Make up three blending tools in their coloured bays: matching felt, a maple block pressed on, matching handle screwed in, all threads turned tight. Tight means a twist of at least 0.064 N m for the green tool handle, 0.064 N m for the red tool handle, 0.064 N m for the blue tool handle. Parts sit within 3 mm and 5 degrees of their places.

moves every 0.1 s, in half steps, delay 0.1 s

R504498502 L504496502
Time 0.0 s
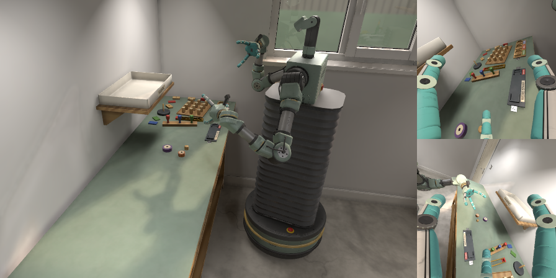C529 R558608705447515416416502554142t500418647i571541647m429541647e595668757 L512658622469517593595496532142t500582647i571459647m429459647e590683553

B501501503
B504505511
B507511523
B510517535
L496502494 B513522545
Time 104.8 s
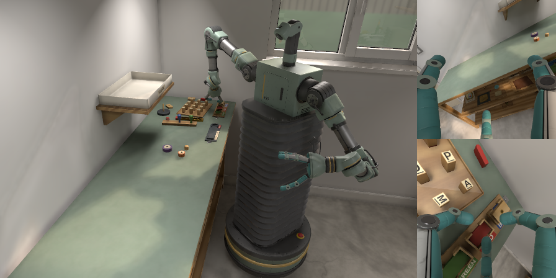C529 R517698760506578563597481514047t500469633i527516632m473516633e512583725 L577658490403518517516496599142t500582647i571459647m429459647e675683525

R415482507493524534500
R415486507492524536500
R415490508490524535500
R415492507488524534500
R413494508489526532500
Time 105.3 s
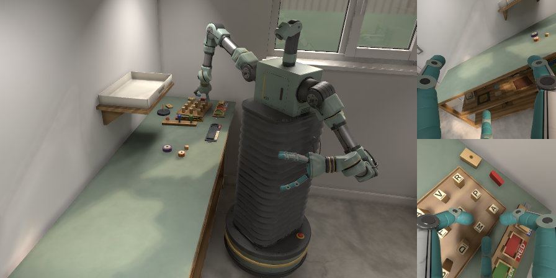C529 R497695762496581558600508495047t500469633i527516632m473516633e515579724 L577658490403518517516496599142t500582647i571459647m429459647e675683525

R413494506487526531500
R413496508487526531500e499516508
R413498508485528531500e497524512
R413500508484528528500
R413502508482528527500
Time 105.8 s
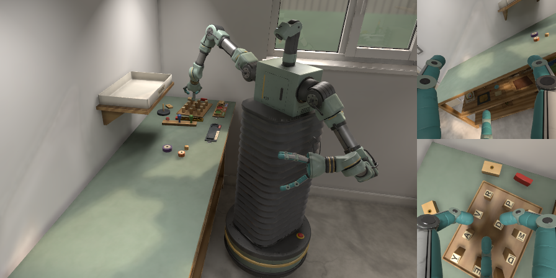C529 R477695763488585551591530472047t500469633i527516632m473516633e515581726 L577658490403518517516496599142t500582647i571459647m429459647e675683525

R411504507482528527500
R411506507482530527500
R411508507483530526500
R410512509482530523500
R410520509480530522500
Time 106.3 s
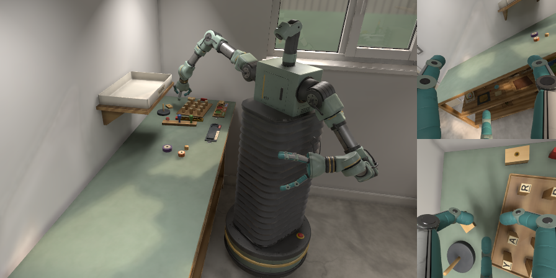C529 R456697765481588543574541447047t500469633i527516632m473516633e512591728 L577658490403518517516496599142t500582647i571459647m429459647e675682525

R413526508481530520500
R422534507482528517500
R437536507486524514500
R457534506489518511500
R475524503494510509500
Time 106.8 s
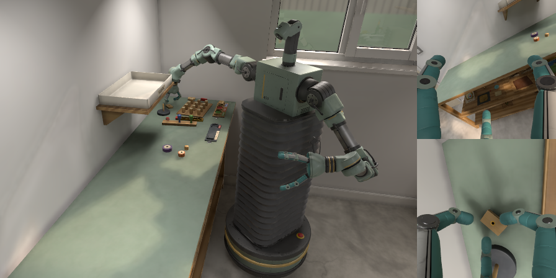C529 R437705766478591534555541427047t500469633i527516632m473516633e509613731 L577658490403518517516496599142t500582647i571459647m429459647e675682525

R488512502
R497502501499502502500
hold
hold
R503496499
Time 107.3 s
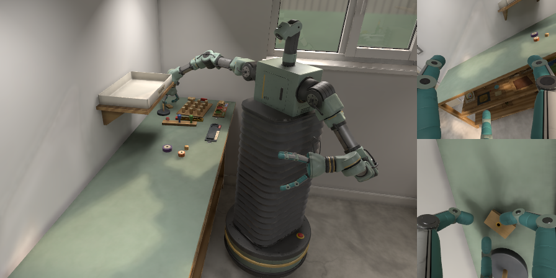C529 R434708766477591533551540424047t500469633i527516632m473516633e508622730 L577658490403518517516496599142t500582647i571459647m429459647e675682525

R503498499
R503506499502498501500
R503516499
R503526499
R503532499
R503528499
